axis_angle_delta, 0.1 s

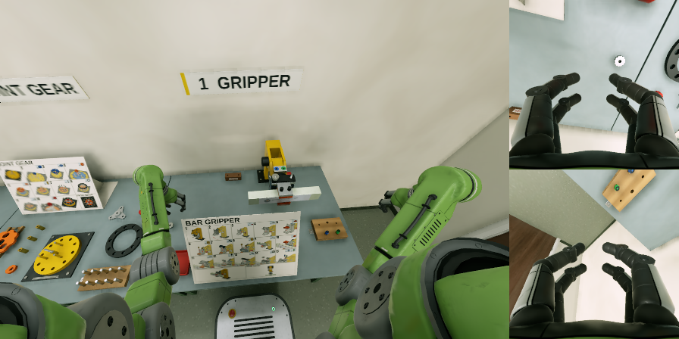R 353 -520 1065, 22 -26 -94, 77 64 0, 24, tips 19 -20 147, 18 20 147, -18 20 147, -18 -20 146. L 531 329 889, 5 -1 -100, -16 99 -2, 42, tips 19 29 146, 18 -29 146, -18 -28 146, -18 29 146. Base. Camera 110 -7 1611, 65 -6 -76, -9 -100 0

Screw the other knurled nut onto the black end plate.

right position: 0.0 0.0 0.0; gripper: 2.4; thumb: 0.0 0.0 0.0; index: 0.0 0.1 0.0; middle: 0.0 -0.1 0.0; ring: 0.0 0.1 0.0
left position: -0.3 3.7 -3.8; rotation: 0.19 -0.10 0.98 5.1; gripper: 4.2; thumb: 0.0 0.0 0.0; index: 0.0 0.0 0.0; middle: 0.0 0.1 0.0; ring: 0.0 0.0 0.0
base: 0.0 0.0 0.0
